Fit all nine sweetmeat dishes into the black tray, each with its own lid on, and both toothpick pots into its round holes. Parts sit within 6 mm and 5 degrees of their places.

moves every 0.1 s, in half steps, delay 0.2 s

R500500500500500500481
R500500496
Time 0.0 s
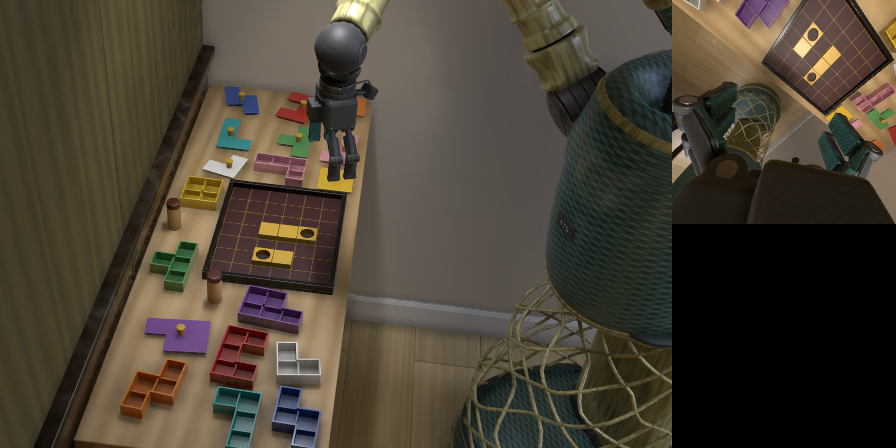C541 R514758583500600499472501596112e568660683

R502500490500498500463
R501500474500492500500
R501500452500484500478
R500508426500476500500e466504441
R501520402500470500472e454510421
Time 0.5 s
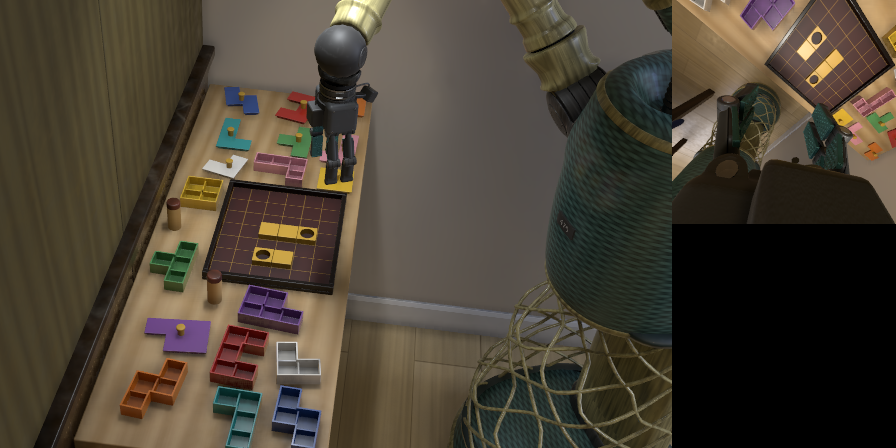C541 R514758579500600499468501595070e567660681

R499536390500468500500e448516405
R499550386500466500473e445524399
R501558386500464500500e445532397
R501562386498464500500e449538395
R501564386498464502500e453544395
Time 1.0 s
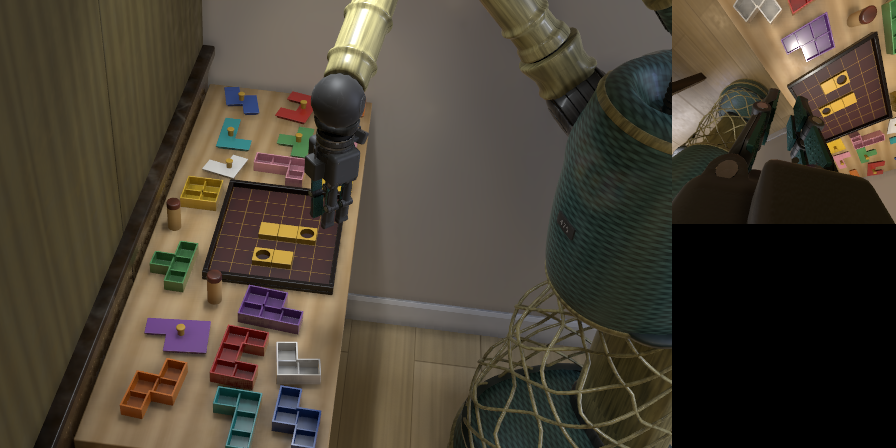C541 R513765555500600500444500583023e554663659

R501564386498464502500e455550395
R501564384498464500500e459554393
R499564384498464500500e465558393
R499566386498464500500e471562395
R501564386498464502500e477566397
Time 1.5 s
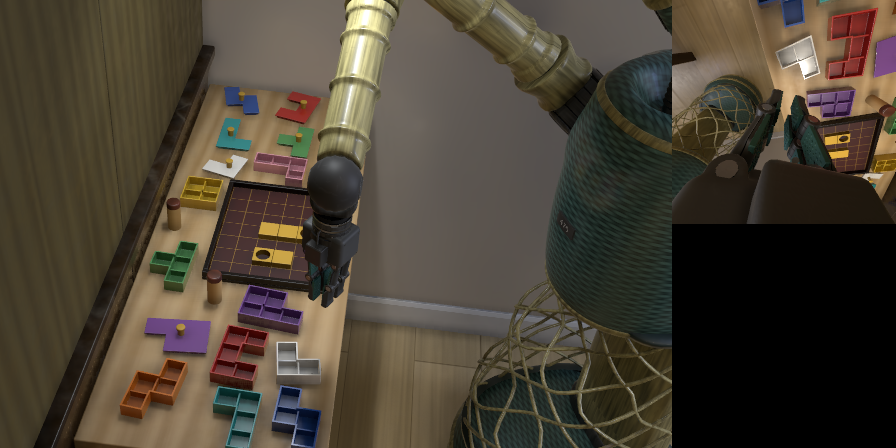C541 R513784520501600500418500557015e541675629

R501564388498464502500e483570396
R501564388498466500500e489574398
R499562400498470502500e494570408
R500560416498474502500e496566422
R501548442498480502500e499552444
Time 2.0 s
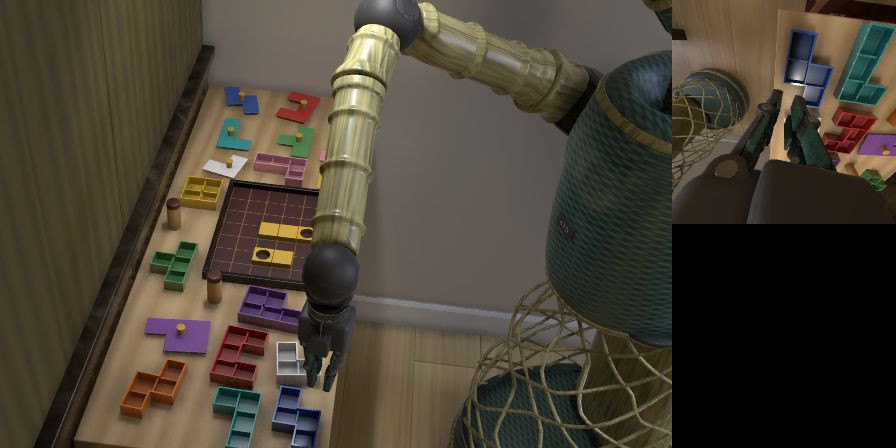C541 R512800492501600500404501530015e534695600

R499536468498490502500
R498520488498496502500
hold
R500502500
R500500500500500500500
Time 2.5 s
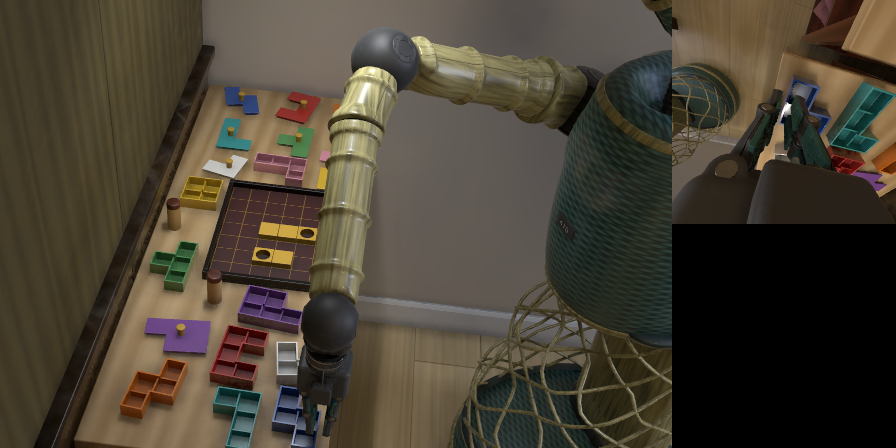C541 R512812479500600500401500514015e534707586

hold
hold
R500502500
R498508500
R496516502500502500500
R496524502
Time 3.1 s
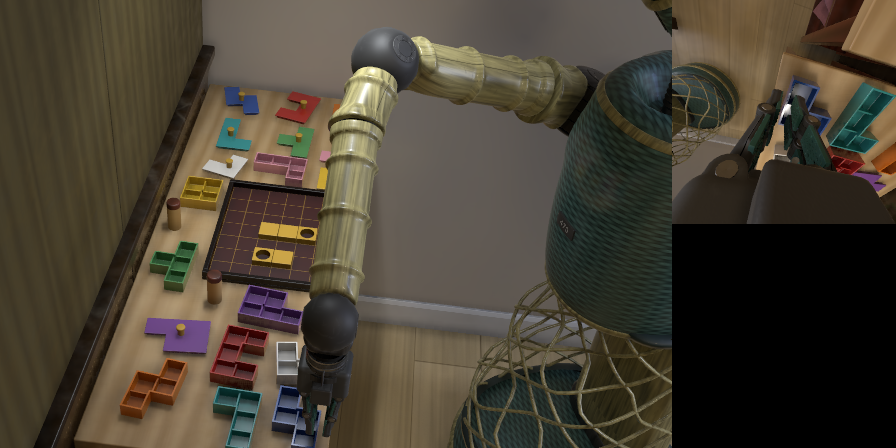C541 R512812478500600500401500514015e534707586

R496528502
R498524502
R500516500
R500508500
R500504500
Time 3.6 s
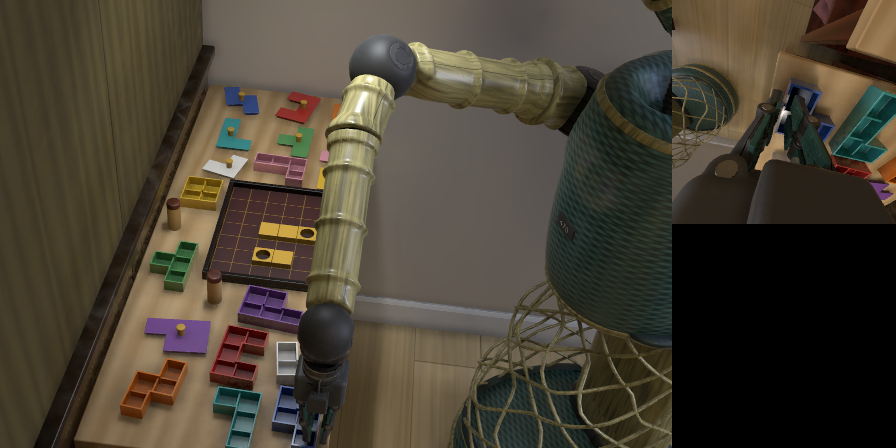C541 R511819479500600500401500515015e533710585

hold
R502500500500500500485
hold
R500498500
hold
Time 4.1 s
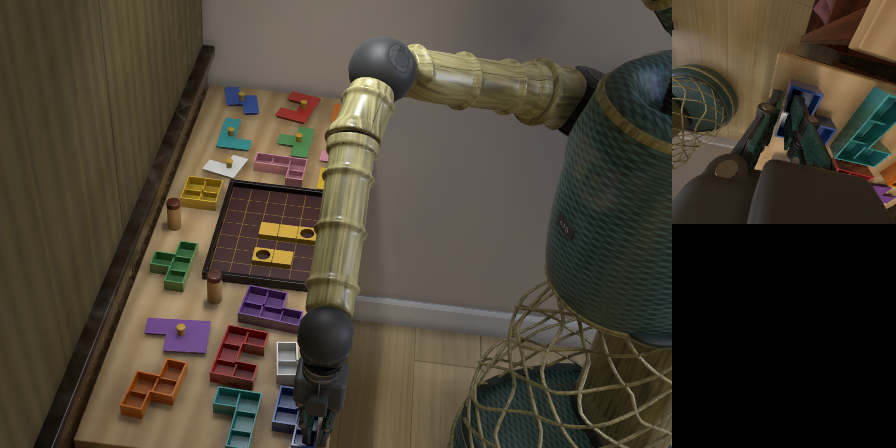C541 R511820479500600500401500515010e533710585

hold
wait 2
R500492500
R500484500e498496506
R500468502e498490510
R500456506
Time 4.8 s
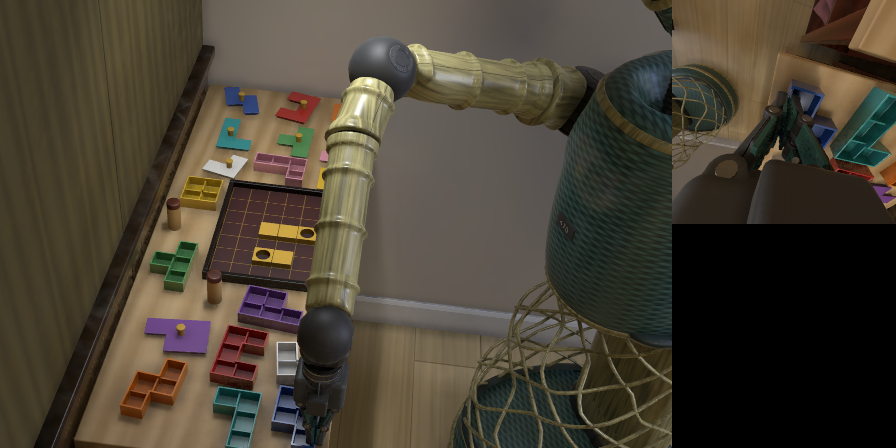C541 R511819479500600500401500515002e533710585

R497456520
R493466538
R482482566
R474494593e478478583
R473498611e475482599
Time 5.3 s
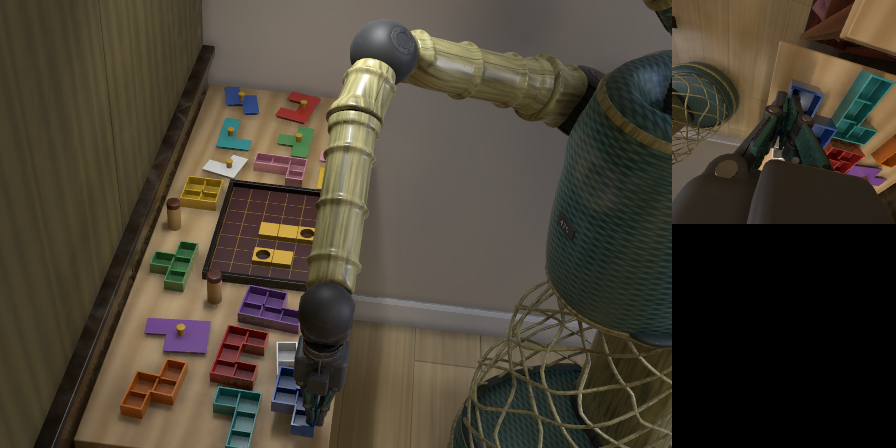C541 R510811482500600500401500515002e533704591

R469498619e481478605
R471498619502498500500e487480604
R471498619e491484604
R469498621
R469498621
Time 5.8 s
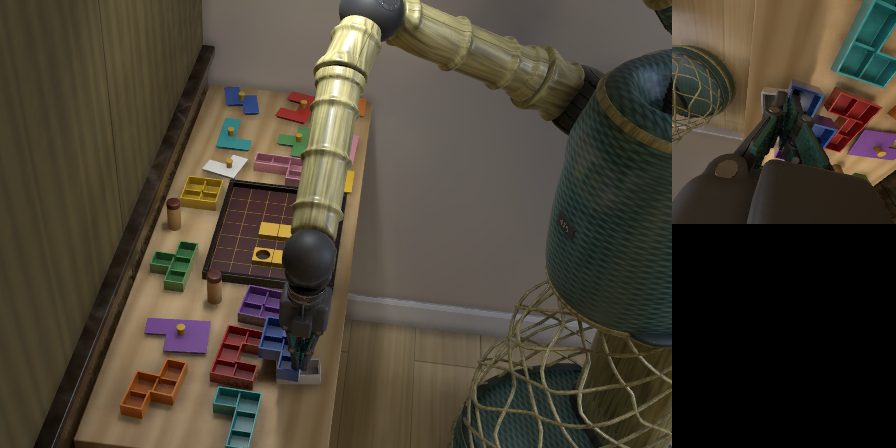C541 R503809513500600499401500515002e528698618

R469498621502498500500e501494606
R469500619e503500608
R469500621e509500606
R469498619e513500604
R471498619500498500500e517504602
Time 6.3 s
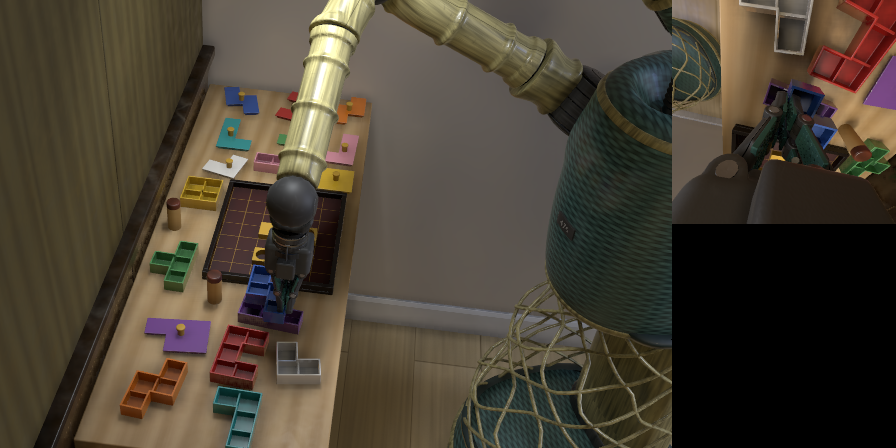C541 R496809543500600500401500514002e529695647

R471498619e521506600
R469498619e525510599
R471498619e526512595
R471500617502498500500e530514591
R471500613e530516585
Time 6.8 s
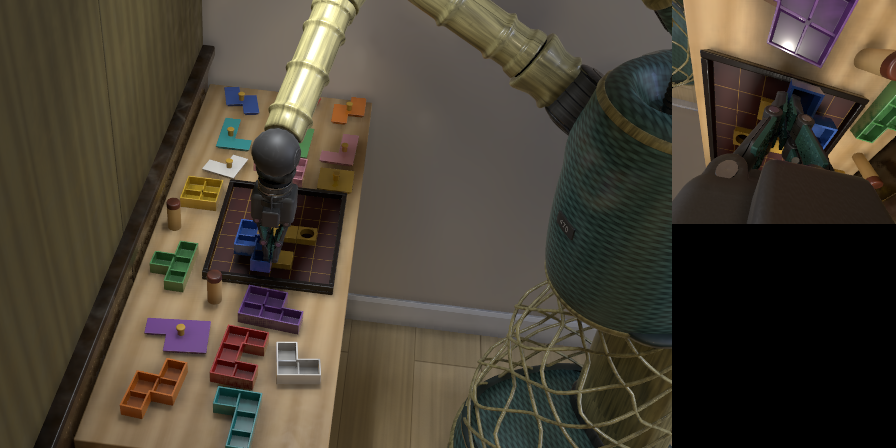C541 R488809580500600499401500513002e534697677

R474506597e526518569
R480510577e519516550
R489510546e511512530
R495508524
hold
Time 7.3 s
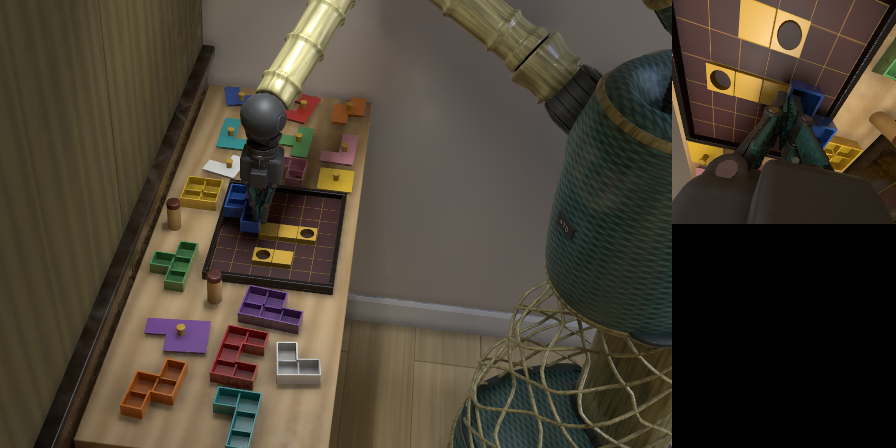C541 R482811606500600499401500512002e542702698

hold
R500498498
hold
hold
hold
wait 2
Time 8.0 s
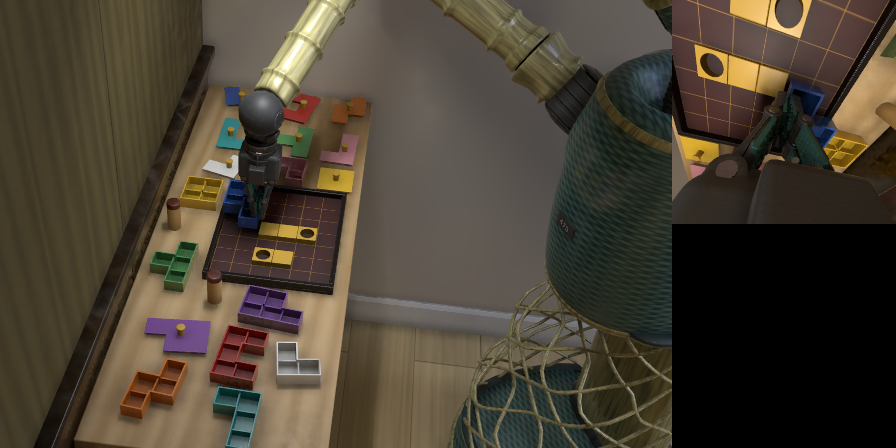C541 R481812612500600500401500512002e543703700

R502498498
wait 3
R502500500
R504504498
R506506498
R504508498500498500500
R502508500
R500510500
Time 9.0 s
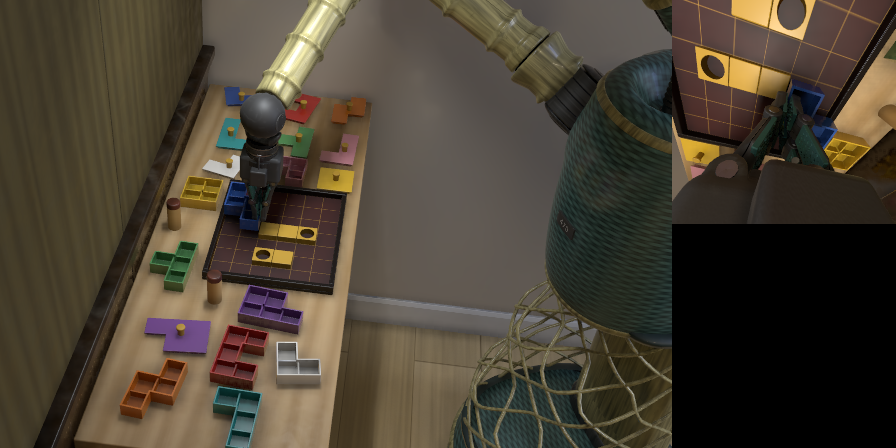C541 R482813611500600500401500512002e543703700

R500508498
R500508496
R500508498
R502508498
R502508498
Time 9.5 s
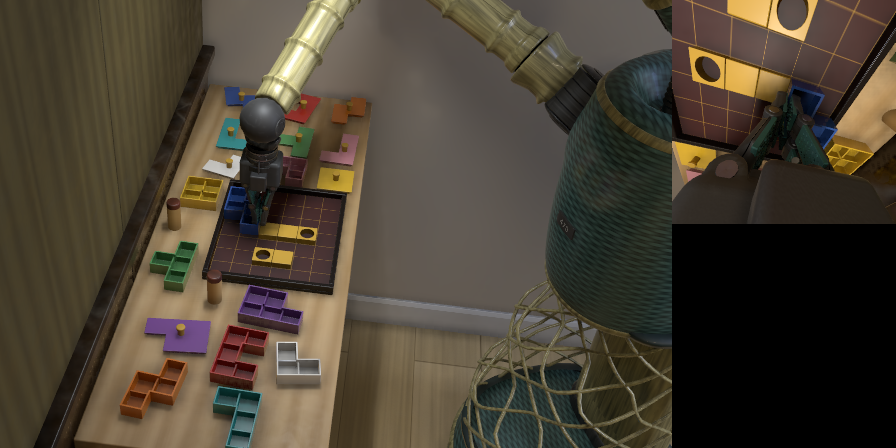C541 R482816611500600500401500511002e542704699

hold
R500502500
hold
hold
hold
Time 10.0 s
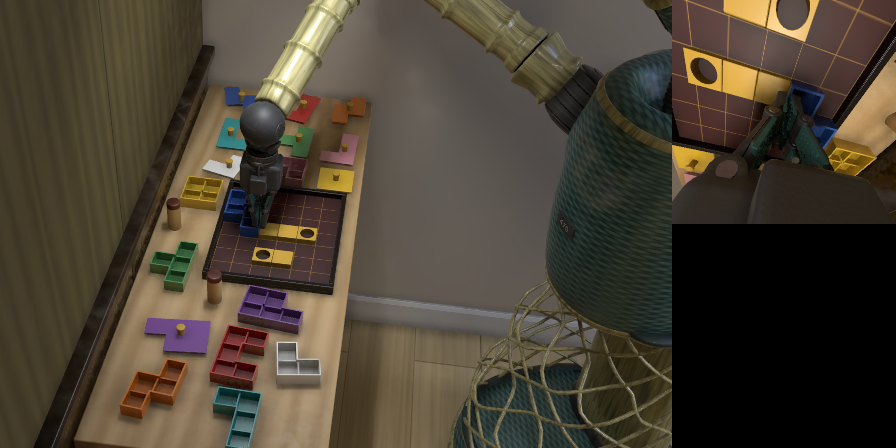C541 R482818611500600500401500511002e541704699

R500498498502500500510
R500498498502500500509
R502500500
R502500500
R500496500
R500490498
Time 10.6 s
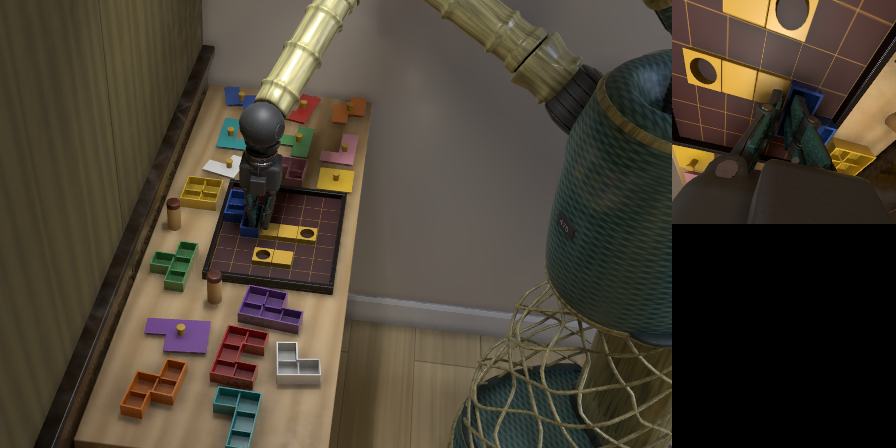C541 R481818611500600501401500511015e541704698

R502476498
R502460500e512492512
R500448494
R497444480
R495452456500502500500
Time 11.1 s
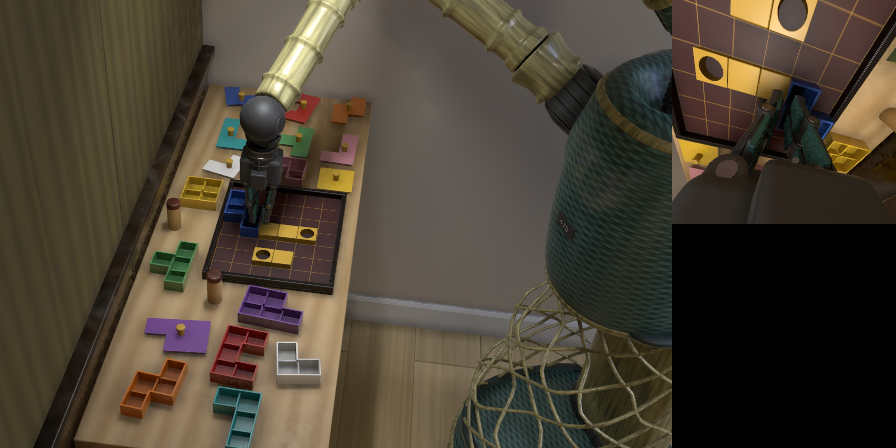C541 R482814611500600501401500511015e543702700

R492470428e477484443
R488486404500504500500e464490421
R483496388e459492403
R483500378500504500500e459496393
R485500374e463500389
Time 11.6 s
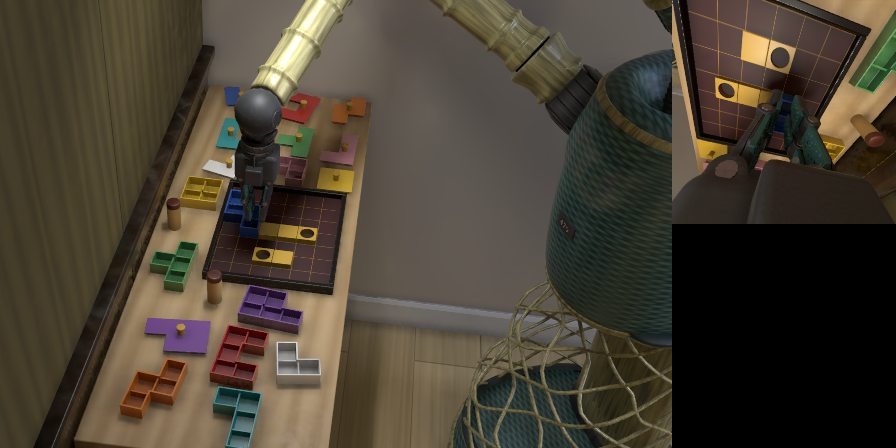C541 R479803596500600500401500513015e539697688

R483498374498504500500e469502389
R483500376e473508391
R483500376498504502500e477512393
R483500376500504502500e481518390
R483500378500504502500e485520388
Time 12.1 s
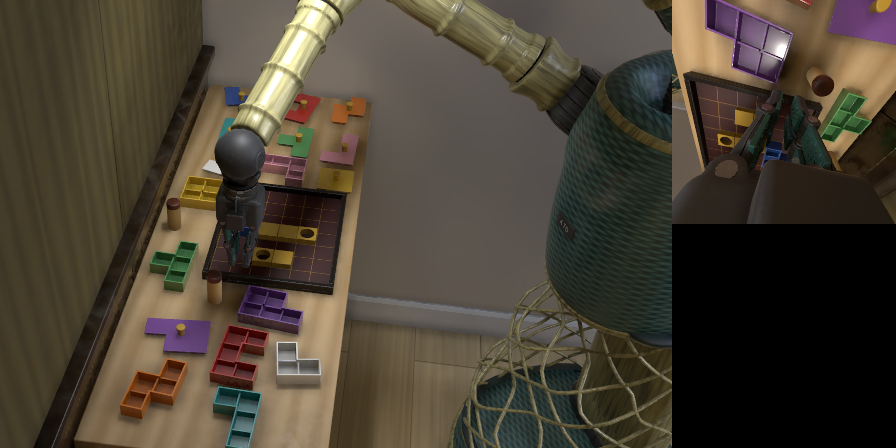C541 R473803563501600500401501516015e529697658

R483502376498504502500e489526390
R485508384498504502500e491532394
R485518398
R488524420498502502500
R491532450
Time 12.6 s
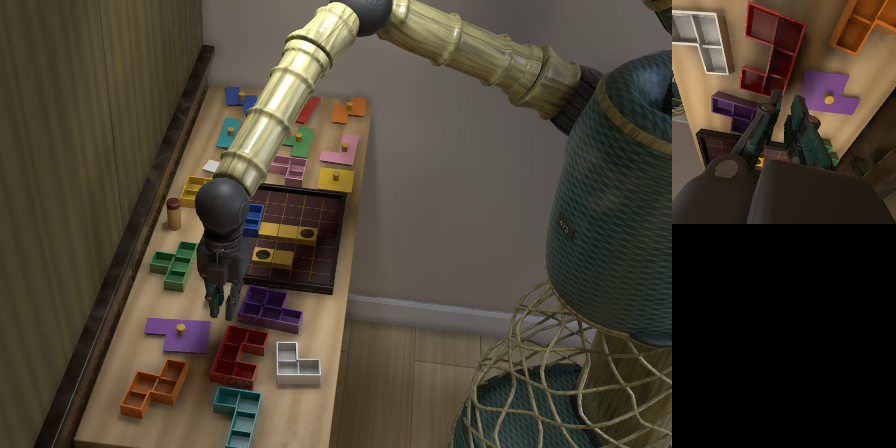C541 R468804530501600501402501520015e524704627

R493530476
R496524492
R500514498
R500506502
R500502502
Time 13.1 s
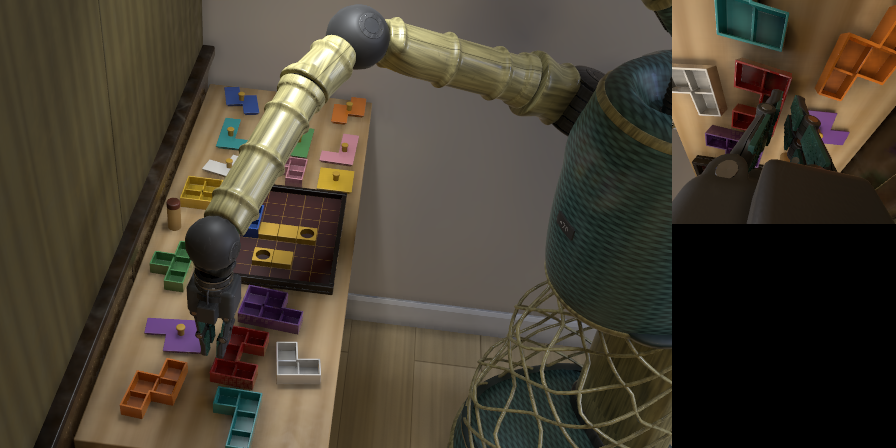C541 R466811517500600500402500521015e523711613

hold
hold
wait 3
R500500502
hold
hold
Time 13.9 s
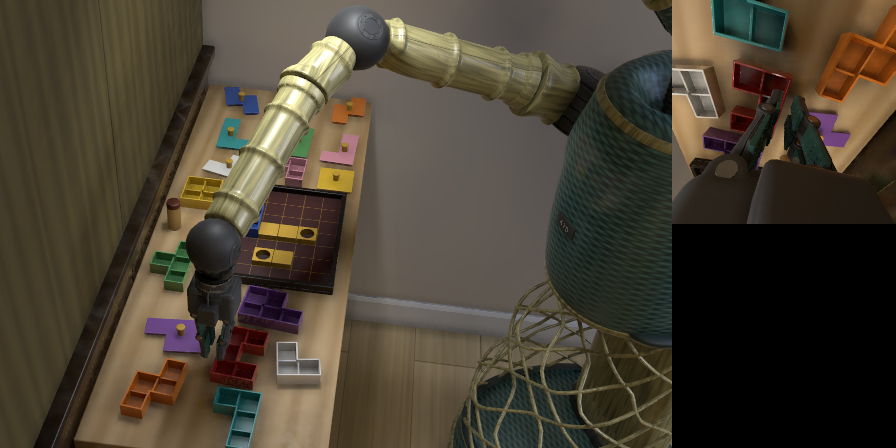C541 R466812517500600500402500521015e523711613

hold
R502508500
R502518502
R502528502e494516500
R500530500e492522498
R500526500
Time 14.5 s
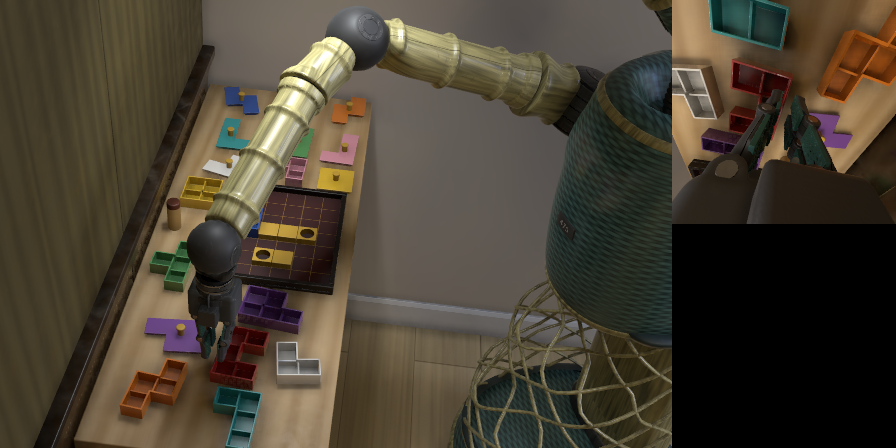C541 R466814517500600500402500521015e523712614

R500516500
R502508500
hold
R500502500
R500500500502500500485
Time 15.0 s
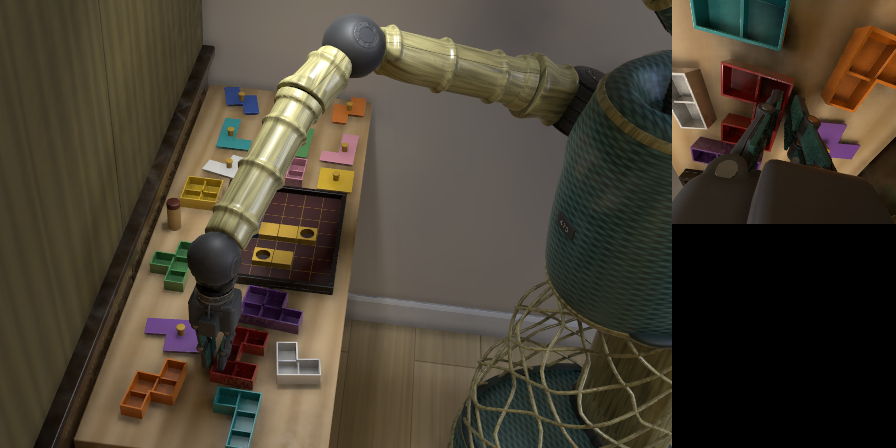C541 R466820518500600500402500521015e522716613

hold
R500500500500500500500
hold
hold
hold
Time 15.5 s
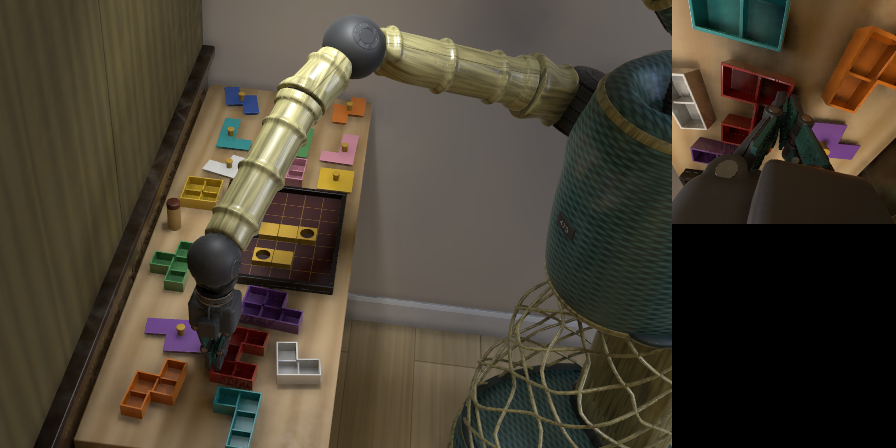C541 R466820517500600501402500521002e522716613

R502494500
R502484500
R502464504500504500500
R504450510500508500500
R509444526500520500500e509460532
